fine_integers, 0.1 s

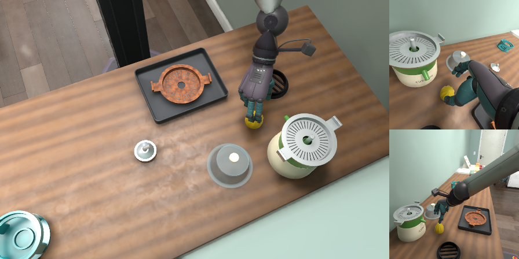R 619 209 102, 26 19 -95, 58 -81 0, 64, tips 15 7 125, 24 86 125, 6 86 125, -10 40 66, -22 39 60. Camera 864 -156 847, -32 20 -92, 42 91 5
61919,20856,10202,-28641,-9145,-4694,6375,1524,714,12454,2352,8602,12524,639,8575,12494,-999,4029,6646,-2167,3911,5997

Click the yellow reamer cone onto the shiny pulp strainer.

61436,20587,7494,-28658,-9106,-4677,6398,1538,696,12453,2427,8640,12524,638,8595,12496,-1002,4029,6654,-2145,3913,6006
